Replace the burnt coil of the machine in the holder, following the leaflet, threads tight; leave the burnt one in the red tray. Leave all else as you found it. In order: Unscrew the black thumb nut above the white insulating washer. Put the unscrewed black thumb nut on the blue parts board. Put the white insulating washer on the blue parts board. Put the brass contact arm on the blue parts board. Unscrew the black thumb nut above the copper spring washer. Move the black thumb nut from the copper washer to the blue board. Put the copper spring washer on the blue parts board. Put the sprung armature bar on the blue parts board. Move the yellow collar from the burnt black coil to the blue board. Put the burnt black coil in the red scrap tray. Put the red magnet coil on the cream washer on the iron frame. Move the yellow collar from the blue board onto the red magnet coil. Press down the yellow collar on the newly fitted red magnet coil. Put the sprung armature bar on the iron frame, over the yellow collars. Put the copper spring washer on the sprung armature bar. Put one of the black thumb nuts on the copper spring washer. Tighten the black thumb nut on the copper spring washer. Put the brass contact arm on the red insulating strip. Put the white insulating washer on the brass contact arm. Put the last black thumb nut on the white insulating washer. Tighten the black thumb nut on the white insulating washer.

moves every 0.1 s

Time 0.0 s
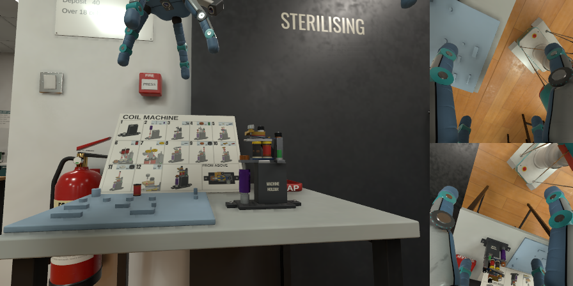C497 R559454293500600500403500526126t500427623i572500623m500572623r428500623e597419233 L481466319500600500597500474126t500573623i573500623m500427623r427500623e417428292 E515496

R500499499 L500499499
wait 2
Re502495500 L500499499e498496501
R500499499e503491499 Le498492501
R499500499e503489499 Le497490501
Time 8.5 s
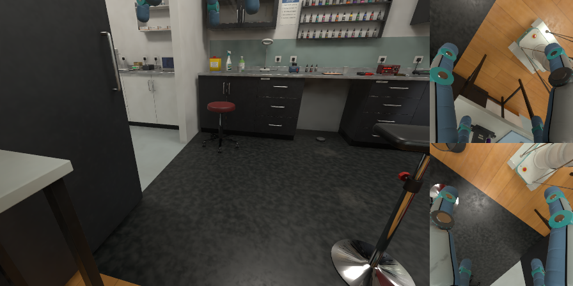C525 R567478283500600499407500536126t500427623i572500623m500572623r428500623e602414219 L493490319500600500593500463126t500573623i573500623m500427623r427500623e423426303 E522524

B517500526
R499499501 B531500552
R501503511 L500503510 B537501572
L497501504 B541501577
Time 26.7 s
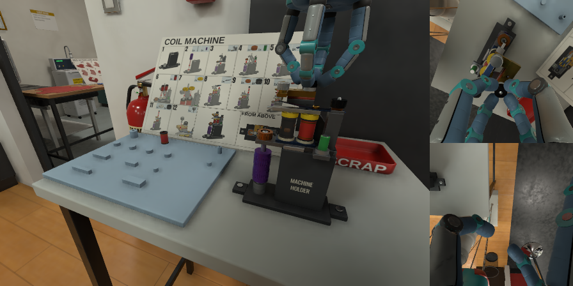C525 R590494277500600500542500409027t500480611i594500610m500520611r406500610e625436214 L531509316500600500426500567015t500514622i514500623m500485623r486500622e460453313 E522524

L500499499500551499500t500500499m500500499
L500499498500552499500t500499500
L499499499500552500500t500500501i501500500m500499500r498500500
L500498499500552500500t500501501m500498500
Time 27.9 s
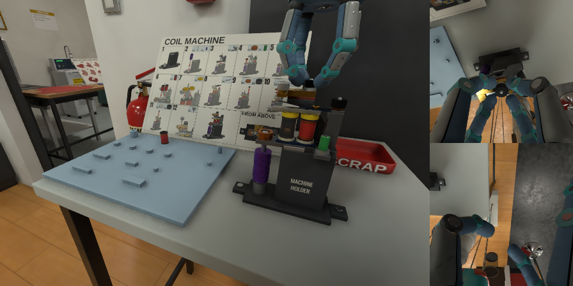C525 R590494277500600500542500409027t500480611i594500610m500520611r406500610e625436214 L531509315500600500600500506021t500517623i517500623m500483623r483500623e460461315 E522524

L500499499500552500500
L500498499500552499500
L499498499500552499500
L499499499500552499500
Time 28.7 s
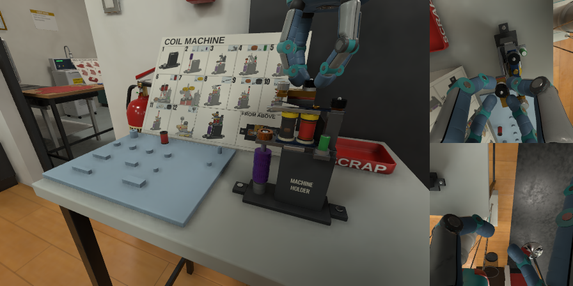C525 R590494277500600500542500409027t500480611i594500610m500520611r406500610e625436214 L531509315500600500507500400021t500518623i518500623m500483623r482500623e460464316 E522524

L499499499500551499500
L499499499500551500500
L500498499500552500500
L500498499500552499500
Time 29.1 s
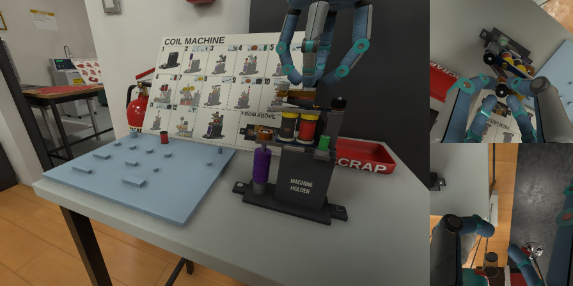C525 R590494277500600500542500409027t500480611i594500610m500520611r406500610e625436214 L531509315500600500435500424021t500518623i518500623m500483623r482500623e461466316 E522524

L499499499500552499500
L499499500500552499500
L500499499500550499500
L500498499501534500500
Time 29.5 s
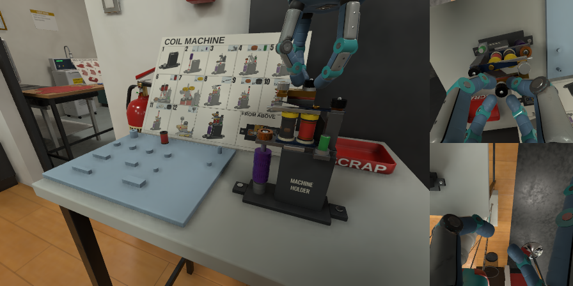C525 R590494277500600500542500409027t500480611i594500610m500520611r406500610e625436214 L531509315500600500401500488021t500518623i518500623m500483623r482500623e460467316 E522524

hold
L500498499500502500500
L500499499
Lt500498500i497500500m500502500r502500500
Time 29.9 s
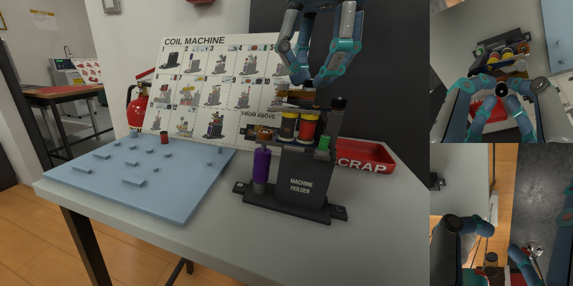C525 R590494277500600500542500409027t500480611i594500610m500520611r406500610e625436214 L531509316500600500400500494021t500518623i518500623m500483623r482500623e461467316 E522524

L499499499500498500500t500495500i495500500m500505500r505500500
L499499499500495500500i495500500
L500498499500488500500t500495500i495500500m500505500r505500500
L500498499500482500500t500497499i495500498m500505498r505500498
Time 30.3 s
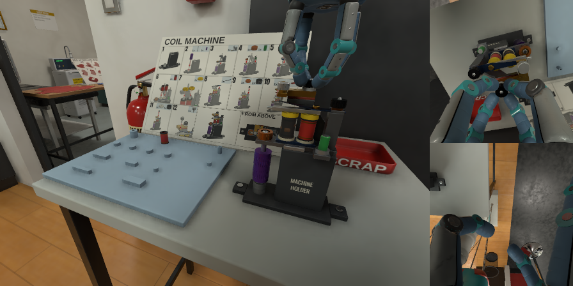C525 R590494277500600500542500409027t500480611i594500610m500520611r406500610e625436214 L531509315500600500402500481013t500513624i513500624m500487624r486500624e461467316 E522524

L500499499500469500500t500494497i490500495m500510495r510500495
L500499499500455500500t500491494i486500491m500514492r514500492
L499498499500447501500
L499498499500446501500t500491495i487500493m500512493
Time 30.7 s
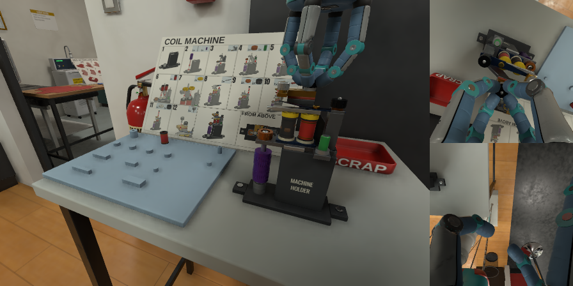C525 R590494277500600500542500409027t500480611i594500610m500520611r406500610e625436214 L531510315500600500435500424010t500512622i511500622m500488622r488500622e460466316 E522524

L500498499500446501500t500492496i488500493
L499497499501445500500
L499498498501445500500
L500498498500446500500
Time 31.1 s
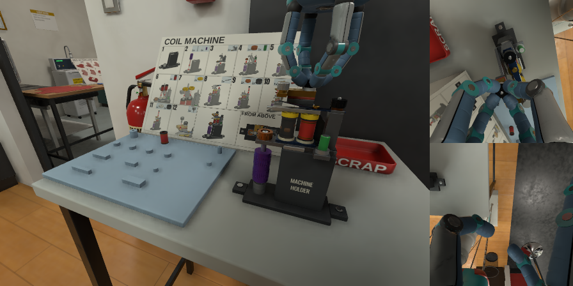C525 R590494277500600500542500409027t500480611i594500610m500520611r406500610e625436214 L531510315500600501502501400010t500512622i511500622m500488622r488500622e460465316 E522524

L500498498500446500500
L500498498500446500500
L500498498500446501500
L500498499500446501500
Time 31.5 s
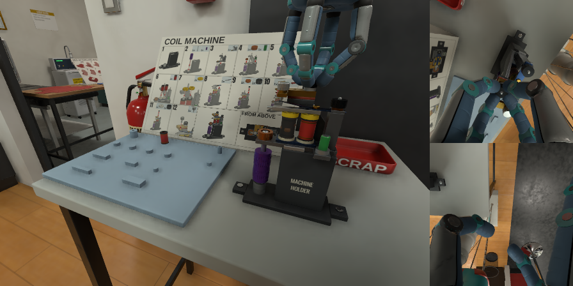C525 R590494277500600500542500409027t500480611i594500610m500520611r406500610e625436214 L531509315499600500580501441010t500512622i511500622m500488622r488500622e460463316 E522524

L500498498500446500500
L500498498500446500500
L500498499500446500500
L500498499500446500500e500492499
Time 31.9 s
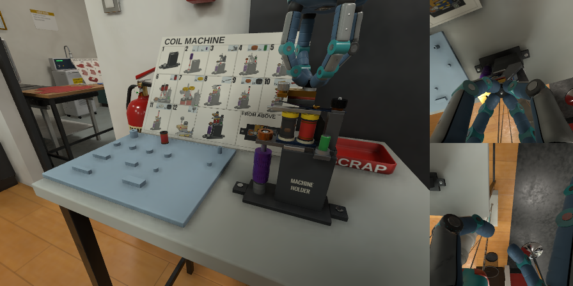C525 R590494277500600500542500409027t500480611i594500610m500520611r406500610e625436214 L531510315500600500598500518010t500512622i512500622m500488622r488500622e460462315 E522524

L500498499500445501500
L500498499500446501500
L500498499501446501500
L500498499501446500500
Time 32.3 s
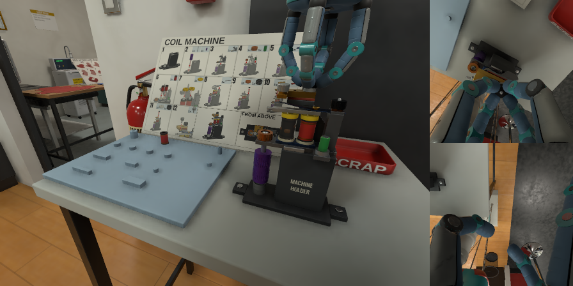C525 R590495277500600500542500409027t500480611i594500610m500520611r406500610e625436214 L531510315499600500554500584010t500512622i512500622m500488622r488500622e460459315 E522524

L500498499500446500500
L500498499500446500500
L500498499500446501500
L500498499500446501500
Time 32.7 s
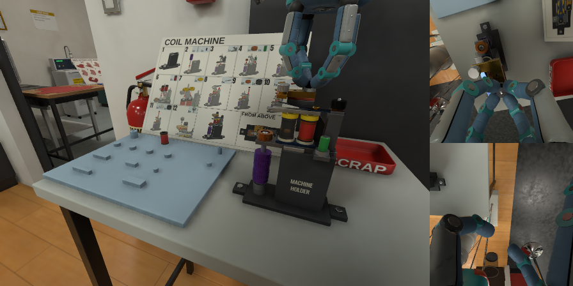C525 R590495277500600500542500409027t500480611i594500610m500520611r406500610e625436214 L531510315500600500476500597010t500512622i512500622m500488622r488500622e460456314 E522524

L500498499500446500500
L500498499500446500500
L500498499500446501500
L500498499500448501500
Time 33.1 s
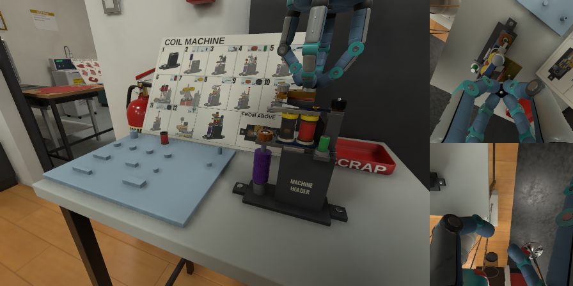C525 R590495277500600500542500409027t500480611i594500610m500520611r406500610e625436214 L531510315500600500413500549010t500512622i512500622m500489622r488500622e460453313 E522524

L499498499500464500500
L499498499500485500500t500491495i488501494r512501493
Lt500493496i490501495m500510495r510501494
Lt500494497i493501497m500507496r508501496
Li492501496r508501496
Li492501496m500508496r508501496
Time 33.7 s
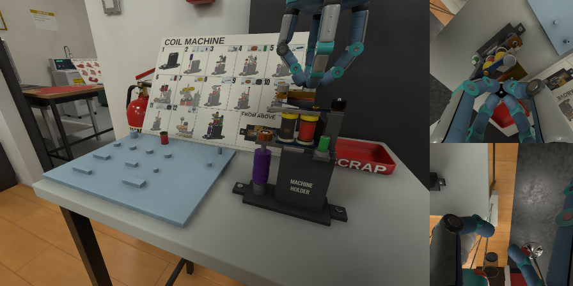C525 R590495277500600500542500409027t500480611i594500610m500520611r406500610e625436214 L531510315500600500404500528010t500512622i512500622m500488622r488500622e460452313 E522524

L500499499500501500500t500497498i495501498m500505498r505501498
L500499499500505500500t500499500i499500500m500501500r501500500
L499498499501515500500t500501500i501500500m500499500r499500500
L499499499500532500500t500502500i502500500m500498500r498500500
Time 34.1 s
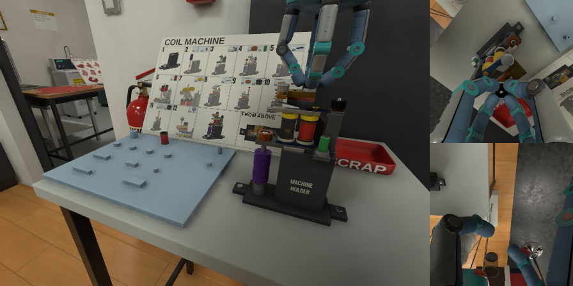C525 R590495277500600500542500409027t500480611i594500610m500520611r406500610e625436214 L531509315500600500408500538013t500513623i513500623m500487623r487500623e460452313 E522524

L500499499500546499500t500503499i503500499m500497499r497500499
L500499499500551499500
L499498499500551500500m500498500
L500498499500552500500t500501501i502500501
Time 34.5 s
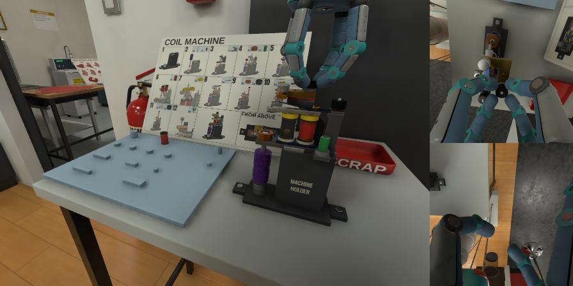C525 R590495277500600500542500409027t500480611i594500610m500520611r406500610e625436214 L531510315500600500456500590018t500516622i515500622m500484622r484500622e460455314 E522524

L500499499500552499500t500501501i502500501m500498501r499500501
L499499499500552499500t500501501r499500501
L499498500500551499500t500501500r499500501
L500498499500551500500t500501500i501500500
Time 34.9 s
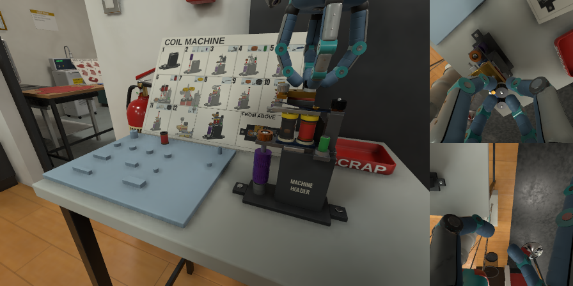C525 R590495277500600500542500409027t500480611i594500610m500520611r406500610e625436214 L531510315500600500524500597020t500517623i517500623m500483623r483500623e460458315 E522524

L500499499500552500500r499500500
L500499499500552499500
L499499499500552499500
L499498499500552499500
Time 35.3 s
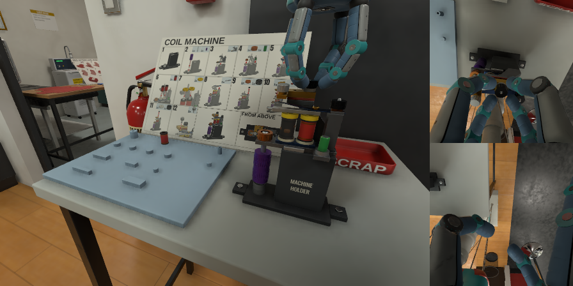C525 R590495277500600500542500409027t500480611i594500610m500520611r406500610e625436214 L531510315500600500585500553021t500518623i518500623m500483623r482500623e460460315 E522524

L500498499500552499500
L500499499500551499500
L500499499501552500500
L500499499501552500500
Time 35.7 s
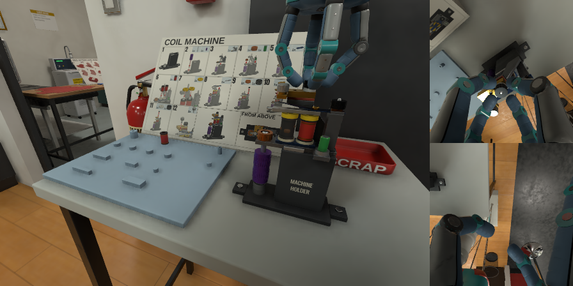C525 R590495277500600500542500409027t500480611i594500610m500520611r406500610e625436214 L531510315500600500595500468021t500518623i518500623m500483623r482500623e460462315 E522524

L500498499500552499500
L499498499499551499500
L499499499500551500500
L500499499500552500500
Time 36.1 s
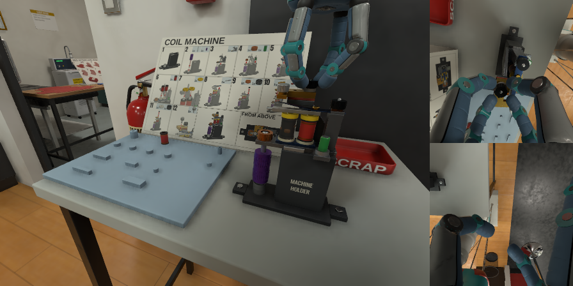C525 R590495277500600500542500409027t500480611i594500610m500520611r406500610e625436214 L531510315500600500545500411021t500518623i518500623m500483623r482500623e460464316 E522524

L500498499500552499500
L499498499500551499500
L499499500500552500500
L500499499500552500500
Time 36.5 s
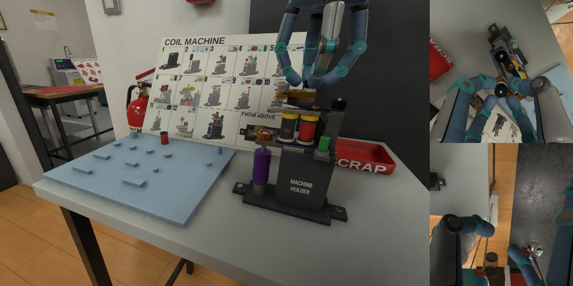C525 R590495277500600500542500409027t500480611i594500610m500520611r406500610e625436214 L531510315500600500469500405021t500518623i518500623m500483623r482500623e460466316 E522524

L500499499500552499500
L500498499500552499500
L499498499500552499500
L499499499500552500500
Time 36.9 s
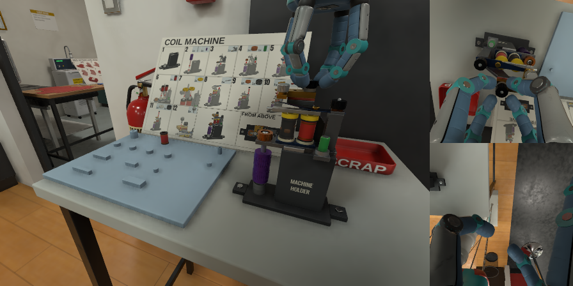C525 R590495277500600500542500409027t500480611i594500610m500520611r406500610e625436214 L531510315500600500411500455021t500518623i518500623m500483623r482500623e460467316 E522524

L500499499501544500500
L500498499500524500500
hold
hold
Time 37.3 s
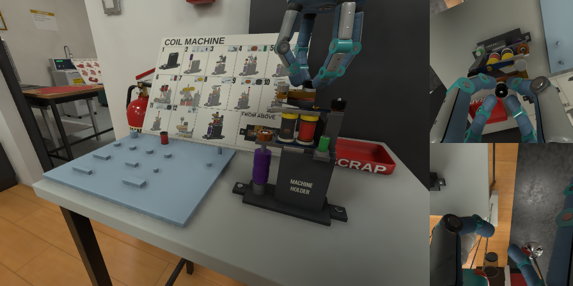C525 R590495277500600500542500409027t500480611i594500610m500520611r406500610e625436214 L531509315499600500400499494021t500518623i518500623m500483623r482500623e461467316 E522524

L500499499500497500500t500498500i498500500m500502500r502500500
L500499499501493500500t500496500i495500500m500504500r504500500
L500499499501487500500t500496500r504500500
L499498499500479500500t500496500i495500500m500504500r505500500
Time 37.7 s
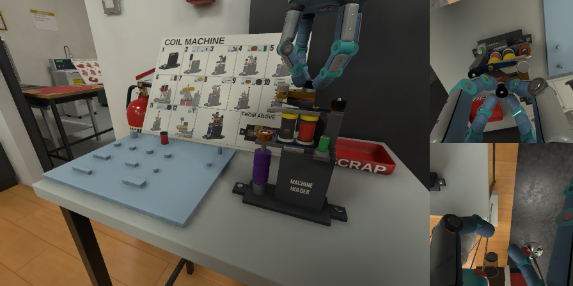C525 R590495277500600500542500409027t500480611i594500610m500520611r406500610e625436214 L531510315499600500401499484016t500515623i514500623m500485623r485500623e461467316 E522524

L499498499500465500500t500499499i498500499m500502499r502500499
L500499499500453500500t500496498i493500497m500507497r507500497
L500499499500448500500t500492496i488500493m500512493r512500493
L499498499500446500500t500491496i487500493m500513493r514500493
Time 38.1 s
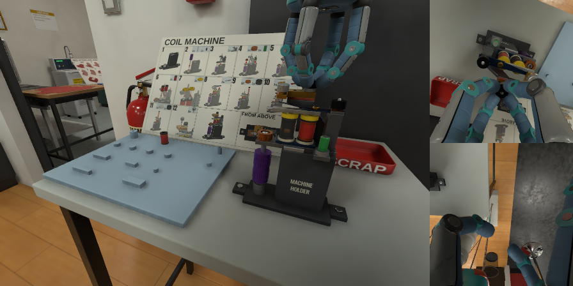C525 R590495277500600500542500409027t500480611i594500610m500520611r406500610e625436214 L531510315500600500424500435012t500513622i512500622m500488622r487500623e460466316 E522524

L499498499500445501500t500492496r513500493
L500498499500446501500
L500498499500446500500
L500498499500446500500
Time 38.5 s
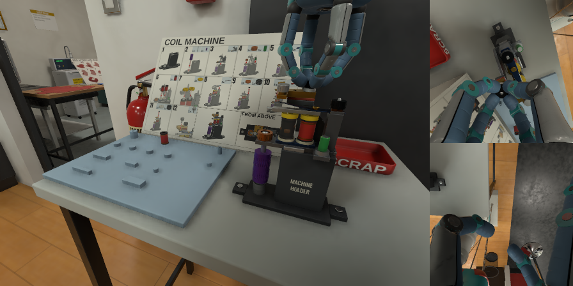C525 R590495277500600500542500409027t500480611i594500610m500520611r406500610e625436214 L531510315500600500506500400010t500512622i511500622m500488622r488500622e460465316 E522524

L500498499500446501500
L500498499500446501500
L500498499501446500500
L500498499501446500500
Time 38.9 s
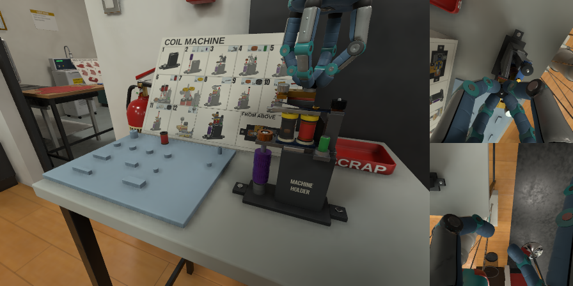C525 R590495277500600500542500409027t500480611i594500610m500520611r406500610e625436214 L531510316500600500570500428010t500512622i511500622m500488622r488500622e460463316 E522524

L500498499500446500500
L500498499500446500500
L500498499500446501500
L500498499500446501500
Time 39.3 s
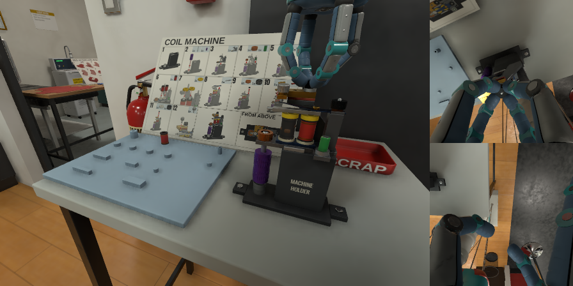C525 R590495277500600500542500409027t500480611i594500610m500520611r406500610e625436214 L531510316500600500599500512010t500512622i511500622m500488622r488500622e460462315 E522524

L500498499500446500500
L500498499500446500500
L500498499500446501500
L500498499500446501500
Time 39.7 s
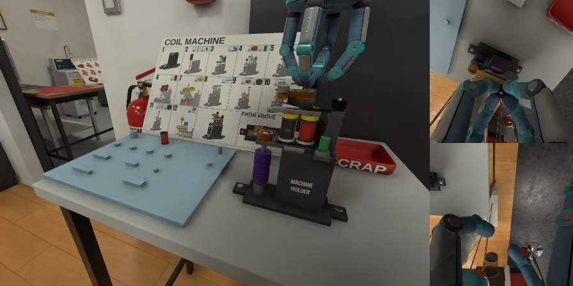C525 R590495277500600500542500409027t500480611i594500610m500520611r406500610e625436214 L531510316500600500560500580010t500512622i511500622m500488622r488500622e460459315 E522524

L500498499501445500500
L500499499501446500500
L500499499500446501500e500491497
L500498499500446501500
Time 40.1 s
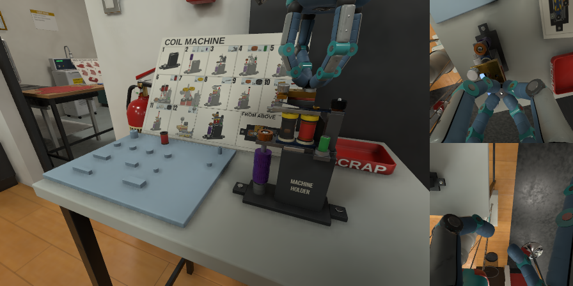C525 R590495277500600500542500409027t500480611i594500610m500520611r406500610e625436214 L531509315500600500482500598010t500512622i511500622m500488622r488500622e460456314 E522524

L500498499500446500500
L500499499500446500500
L500499499500445500500
L500499499500450500500
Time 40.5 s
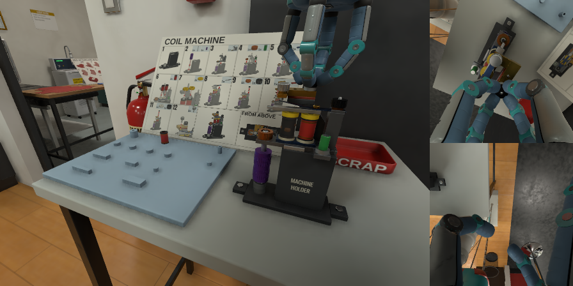C525 R590494277500600500542500409027t500480611i594500610m500520611r406500610e625436214 L531509315500600500416500554010t500512622i511500622m500488622r488500622e460452313 E522524

L500499499500469500500
L500499500500489500500t500494496i491500495m500509495r510500495
Lt500495497i493500496m500507496r508500496
Li492500496m500508496
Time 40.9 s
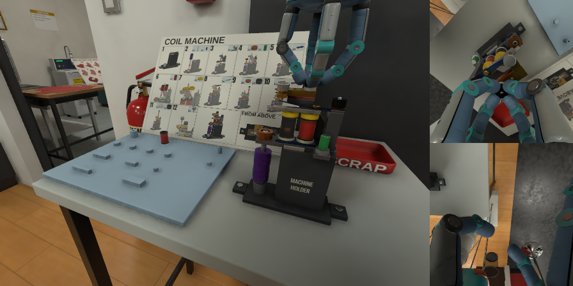C525 R590494277500600500542500409027t500480611i594500610m500520611r406500610e625436214 L531509315500600500404500528010t500512622i512500622m500488622r488500622e460451313 E522524

Lt500495498i493500497m500507497r507500497
L499498499500504500500t500498499i497500499m500502499r502500499
L499499499500510500500t500501500i501500500m500499500r499500500
L500499499500527500500t500502500i502500500m500498500r498500500
